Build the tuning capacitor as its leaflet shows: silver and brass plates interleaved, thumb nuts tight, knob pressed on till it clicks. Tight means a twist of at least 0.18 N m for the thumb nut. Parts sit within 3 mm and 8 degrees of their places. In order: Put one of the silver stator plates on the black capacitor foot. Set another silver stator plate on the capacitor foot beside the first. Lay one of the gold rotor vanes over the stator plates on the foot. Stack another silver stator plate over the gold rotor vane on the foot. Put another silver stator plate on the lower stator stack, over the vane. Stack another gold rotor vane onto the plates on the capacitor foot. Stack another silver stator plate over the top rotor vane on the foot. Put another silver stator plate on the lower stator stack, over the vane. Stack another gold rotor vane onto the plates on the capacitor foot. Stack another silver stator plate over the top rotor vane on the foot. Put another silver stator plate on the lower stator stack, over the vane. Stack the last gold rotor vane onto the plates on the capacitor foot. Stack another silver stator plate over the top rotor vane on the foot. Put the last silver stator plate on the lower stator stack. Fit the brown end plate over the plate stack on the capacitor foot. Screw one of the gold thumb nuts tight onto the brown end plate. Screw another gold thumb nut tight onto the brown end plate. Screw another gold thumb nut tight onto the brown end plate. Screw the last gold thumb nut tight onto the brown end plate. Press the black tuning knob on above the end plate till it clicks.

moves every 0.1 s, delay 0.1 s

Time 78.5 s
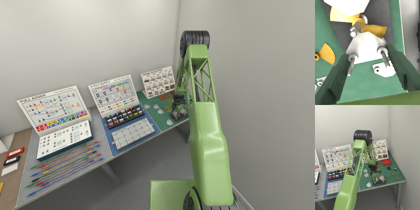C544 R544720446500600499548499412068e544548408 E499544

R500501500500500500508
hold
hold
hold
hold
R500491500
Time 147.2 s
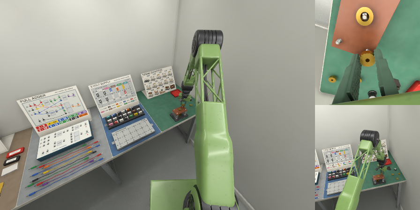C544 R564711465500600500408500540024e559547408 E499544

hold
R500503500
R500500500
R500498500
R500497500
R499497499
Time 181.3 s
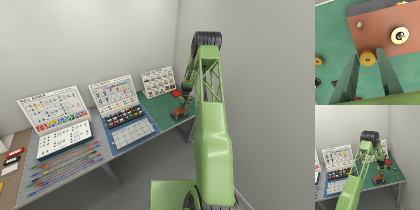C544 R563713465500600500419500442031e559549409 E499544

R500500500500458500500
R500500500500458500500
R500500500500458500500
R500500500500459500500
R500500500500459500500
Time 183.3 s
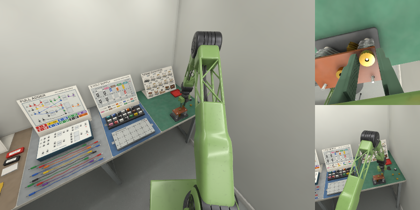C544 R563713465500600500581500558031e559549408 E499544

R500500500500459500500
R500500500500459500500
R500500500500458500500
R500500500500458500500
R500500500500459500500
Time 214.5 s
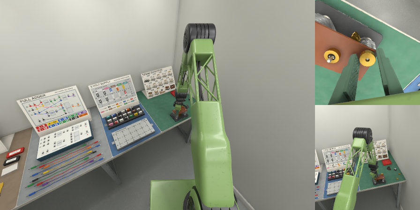C544 R547713441500600500476500403031e547540403 E499544

R500500500500459500500
R500500500500459500500
R500500500500458500500
R500500500500458500500
R500500500500459500500
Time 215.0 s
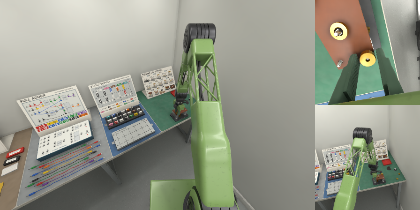C544 R547713441500600500545500411031e547540403 E499544

R501500500500459499500
R501500500500458499500
R500500500500458500500
R500500500500458500500
R500500500500459500500
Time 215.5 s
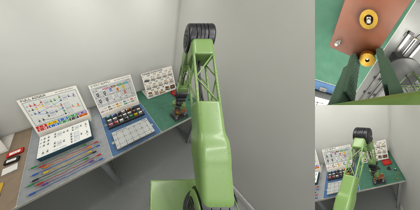C544 R547713441500600500597500477031e547540403 E499544

R499500500500459500500
R500500500500458500500
R500500499500458499500
R500500500500459499500
R500500500500459500500
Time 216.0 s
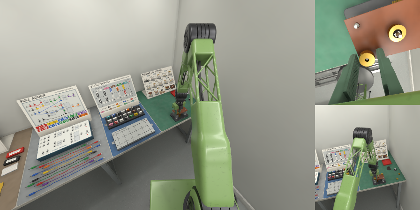C544 R547713441500600500589500545031e547540403 E499544

R500500500500458500500
R500500500500458500500
R500500500500459499500
R500500500500459499500
R500500500500458500500
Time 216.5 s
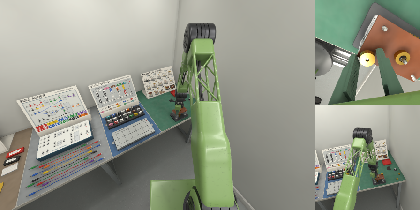C544 R547713441500600500524500597031e547540403 E499544

R500500500500458500500
R500500500500459500500
R500500500500459500500
R500500500500458500500
R500500500500458499500
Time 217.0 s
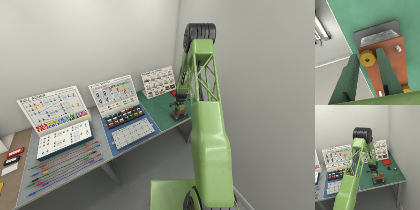C544 R547713441500600500448500585031e547540403 E499544

R500500500500459499500
R500500500500462500500
R500500500500476500500
R500500500500491500500
hold
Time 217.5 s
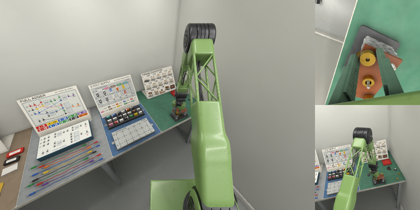C544 R547713441500600500406500534031e547540403 E499544

hold
R500500500500501500489
hold
hold
hold
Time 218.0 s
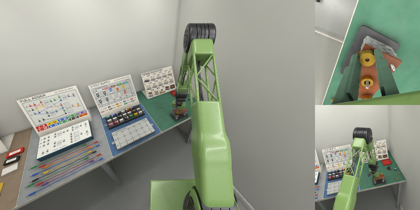C544 R547713441500600500406500533025e547540403 E499544

R500500500500503500500
R500500500500517500494
R500500500500533500500
R500500500500540500500
R500500500500541500500
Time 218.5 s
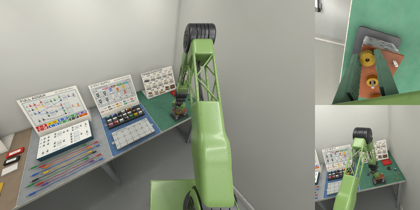C544 R547713441500600500417500556024e547540403 E499544

R500500500500542500500
R500500500500542501500
R500500500500541501500
R500500500500541500500
R500500500500542500500
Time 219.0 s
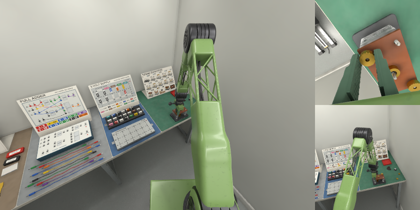C544 R547713440500600500480500598024e547540403 E499544

R500500500500542500500
R500500500500542500500
R500500500500542500500
R500500500500541500500
R500500500500541500500
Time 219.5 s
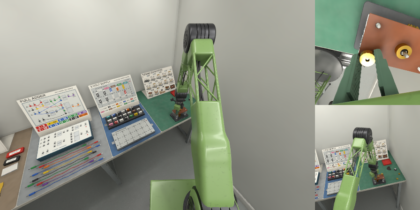C544 R547713440500600500556500583024e547540403 E499544

R500500500500542500500
R500500500500542500500
R500500500500541500500
R500500500501541500500
R500500500501542500500
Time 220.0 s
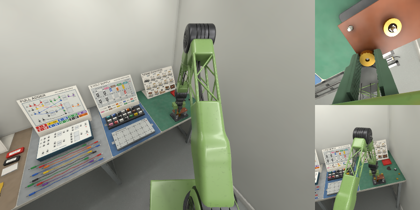C544 R547713440500600500598500520024e547540403 E499544

R500500500500542500500
R500499500500542501500
R500499500500542501500
R500500500500541500500
R500500500500541500500
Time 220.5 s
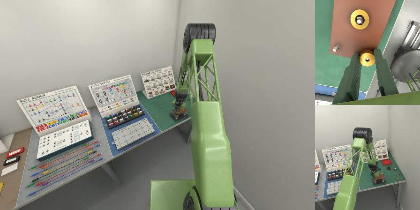C544 R547713440500600500583500444024e547540403 E499544

R500500500500542500500
R500499500500542500500
R500500500500542500500
R500500500501541500500
R500500500501541500500
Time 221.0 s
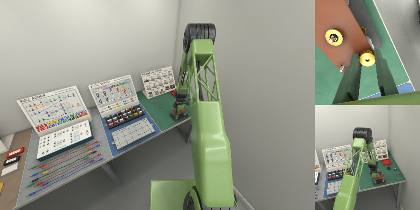C544 R547713440500600500519500402024e547540403 E499544

R500499500500539500500
R500499500500524500500
R500499500501509500500
hold
hold
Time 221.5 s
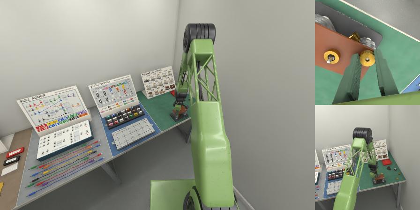C544 R547713440500600500467500406024e547540403 E499544

hold
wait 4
R500498500500517500500
R500498500500534500500
R500498500500541500500
R500498500500542500500
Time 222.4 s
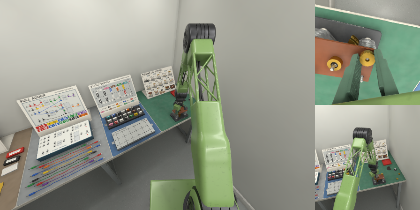C544 R547713440500600500438500421024e547540403 E499544

R500498500500542500500
R500498500501539500500
R500498500501524500500
R500498500500508500500
hold
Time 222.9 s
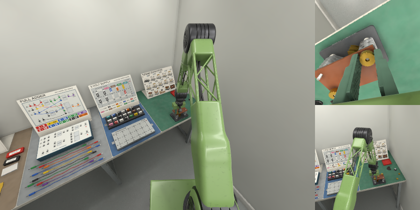C544 R547713440500600500404500471024e547540403 E499544

hold
R500498500500500500510
R500498500500500500507
hold
hold
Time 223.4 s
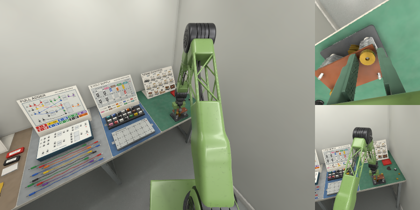C544 R547713441500600500404500471034e547540403 E499544

R500501500500497500500
R500501499500483500500
R500500499500467500500
R500500500500460500500
R500500500500458500500
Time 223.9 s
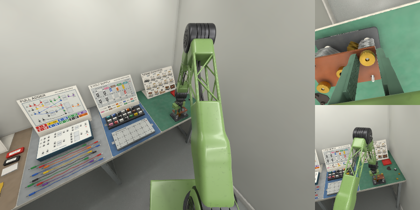C544 R547713440500600500415500448031e547540403 E499544

R500500500500458500500
R500500500500459500500
R500500500500459499500
R500500500500458499500
R500500500500458500500
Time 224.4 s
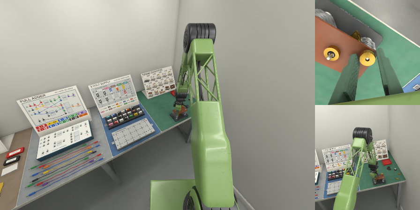C544 R547713440500600500484500401031e547540403 E499544

R501500500500459500500
R500500500500459500500
R500500500499458500500
R500500500499458500500
R500500500500459500500
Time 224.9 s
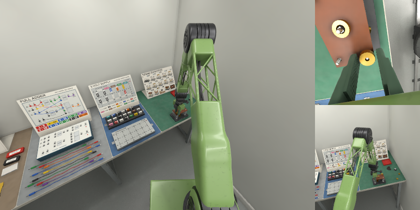C544 R547713440500600500559500419031e547540403 E499544

R500500500501459500500
R500500500500458500500
R500500500500458499500
R500500500500458499500
R500499500500459500500
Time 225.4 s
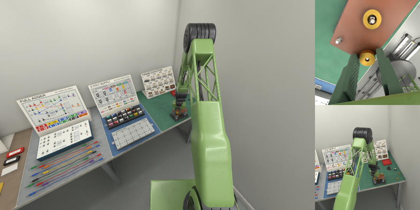C544 R547713440500600500597500477031e547540403 E499544

R500500500500459500500
R500500500500458500500
R500500500500458500500
R500500500500459500500
R500500500500459500500
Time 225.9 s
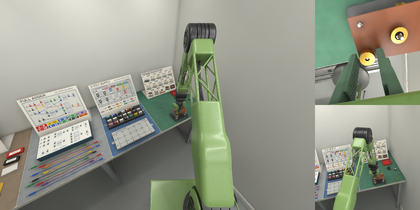C544 R547713440500600500581500559031e547540403 E499544

R500500500500458499500
R500500500500458499500
R500500500500459500500
R500500500500459500500
R500500500500458500500
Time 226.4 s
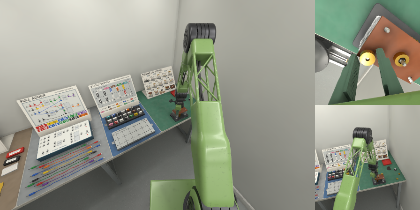C544 R547713440500600500516500599031e547540403 E499544

R500500500500458500500
R500500500500459500500
R500500500500462499500
R500500500500476499500
R500500500500491500500
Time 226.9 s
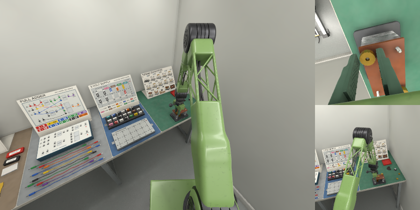C544 R547713440500600500450500586031e547540403 E499544

hold
hold
hold
R500500500500500500489
hold
hold
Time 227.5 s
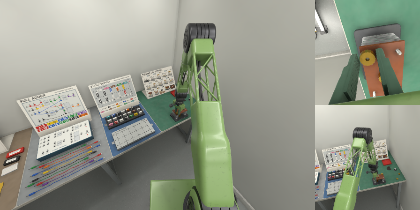C544 R547713440500600500443500582026e547540403 E499544

hold
hold
R500500500500500500494
R500500500500510500500
R500500500500526500500
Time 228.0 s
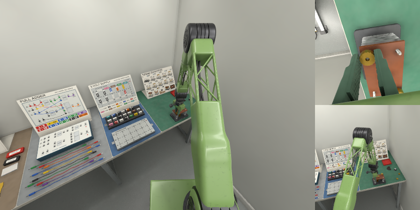C544 R547713440500600500444500583024e547540403 E499544

R500500500500538500500
R500500500500541500500
R500500500500541500500
R500500500500542501500
R500500500500542501500
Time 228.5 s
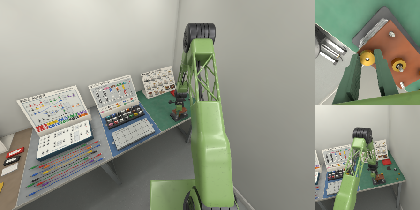C544 R547713440500600500512500599024e547540403 E499544

R500500500500542500500
R500500500500542500500
R500500500500542500500
R500500500500541500500
R500500500500541500500
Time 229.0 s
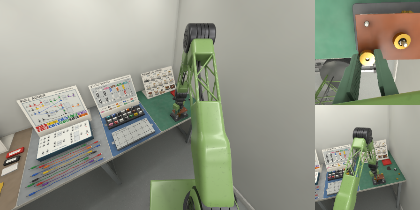C544 R547713440500600500574500568024e547540403 E499544

R500500500500542500500
R500500500500542500500
R500500500500541500500
R500500500500541500500
R500500500500542500500
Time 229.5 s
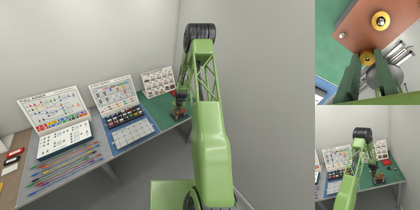C544 R547713440500600500600500496024e547540403 E499544

R500500500500542500500
R500500500501542500500
R500500500501542500500
R500500500500541501500
R500500500500541501500
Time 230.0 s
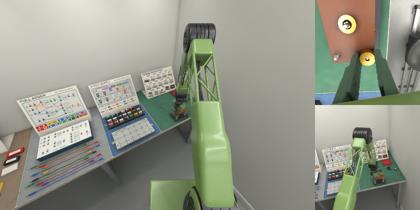C544 R547713440501600500562500421024e547540403 E499544

R500500500500542500500
R500500500500542500500
R500500500500542500500
R500500500500542500500
R500500500500541500500
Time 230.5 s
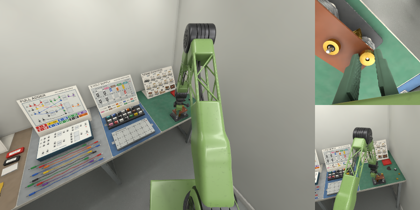C544 R547713440500600500496500400024e547540403 E499544

R500500500500541500500
R500500500500542500500
R500500500500542500500
R500500500500542500500
R500500500500541500500
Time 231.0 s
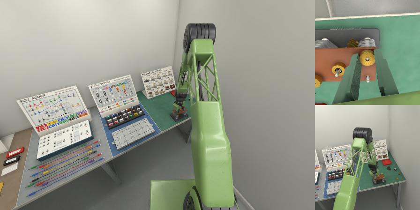C544 R547713440500600500421500438024e547540403 E499544

R500500500500532500500
R500500500500516500500
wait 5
R500501500
hold
hold
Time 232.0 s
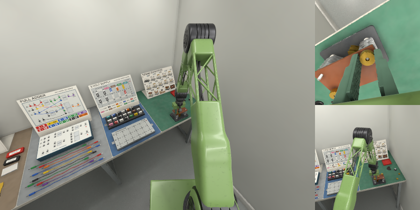C544 R547713440500600500404500471024e547540403 E499544

R500501500500500500510
R500501500500500500507
hold
hold
R500500500500490500500
R500500500500474500500
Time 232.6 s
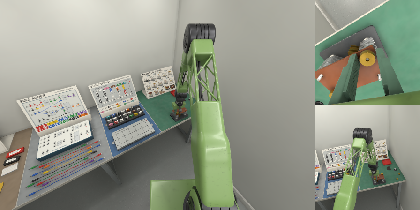C544 R547713440500600500404500471031e547540403 E499544

R500500500500463500500
R500499500500459500500
R500500500500458500500
R500500500500458500500
R500500500500458500500
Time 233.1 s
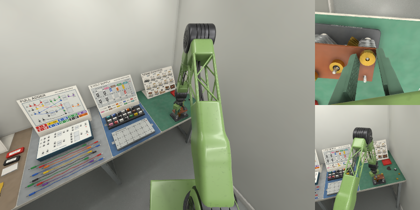C544 R547713441500600500441500419031e547540403 E499544

R500500500500459500500
R500500500500459500500
R500500500500458500500
R500500500500458500500
R500500500500459500500
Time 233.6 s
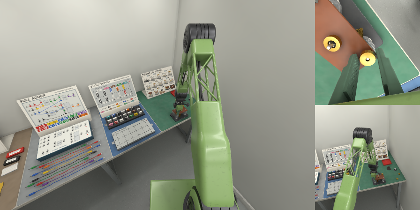C544 R547713441500600500508500400031e547540403 E499544

R500500500500459500500
R500500500500458500500
R500500500500458500500
R500500500500459500500
R500500499500459500500
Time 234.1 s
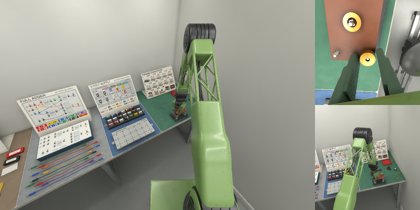C544 R547713441500600500581500441031e547540403 E499544

R500500500500458499500
R500500500500458499500
R500500500500459500500
R501500500500459500500
R500500500500458500500
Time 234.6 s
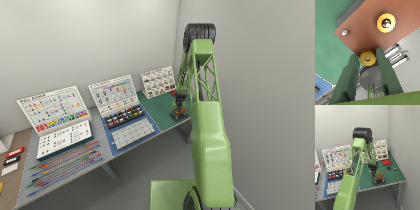C544 R547713440500600500599500515031e547540403 E499544

R500500500500458500500
R500500500500459500500
R500500500500459500500
R500500500500458499500
R500500500500458499500
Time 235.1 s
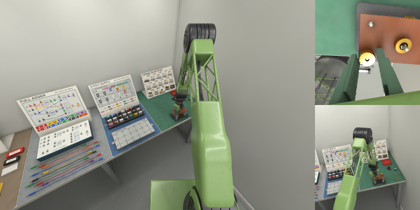C544 R547713440500600500559500581031e547540403 E499544

R500500500500459500500
R500500500500459500500
R500500500500458500500
R500500500500458500500
R500500500500459500500
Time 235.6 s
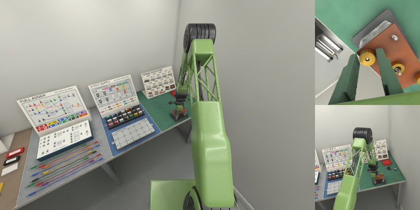C544 R547713441500600500484500599031e547540403 E499544

R500500500500468500500
R500500500500484500500
hold
hold
R500500500500500500489
